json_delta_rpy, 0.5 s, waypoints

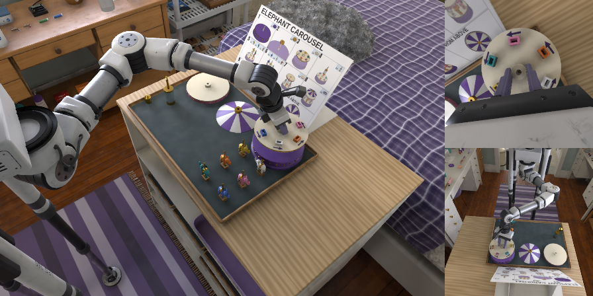R 864 -74 121, 38 -8 -92, -21 -98 0, 29. Base. Camera 364 -550 858, 32 53 -79, 86 -51 0

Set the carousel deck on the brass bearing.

{"arm": {"position": {"x": 0.4, "y": 0.6, "z": -36.1}, "grip": 0.18}, "base": {"forward": 0.1, "left": 0.2, "turn_left": 0.0}}
